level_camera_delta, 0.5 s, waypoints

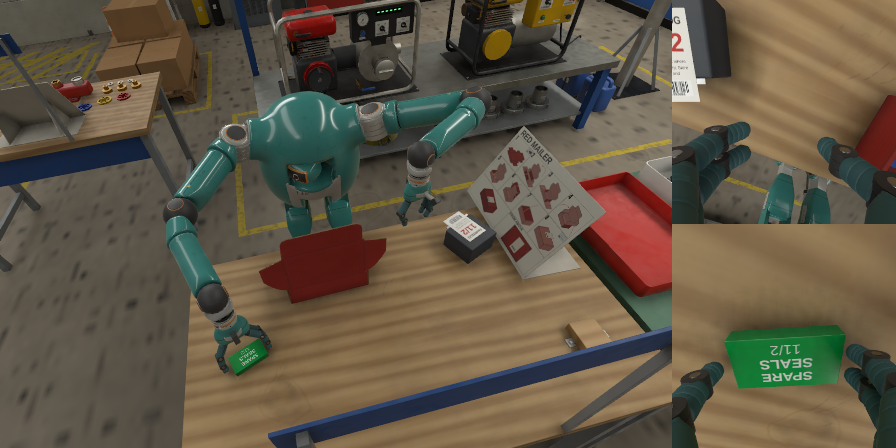R -329 982 429, 12 98 -18, 83 0 56, 110, tips 0 -64 147, 12 63 147, -12 63 147. L 178 848 796, 0 100 -1, -84 0 -54, 59, tips 0 39 146, 12 -38 147, -12 -38 147. Base. Camera 1812, -6 73 68, 100 8 0

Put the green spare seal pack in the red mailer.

R500507500500500500494t500503499i500497499m500496499 L500500500500500500501t500500500 B500500500
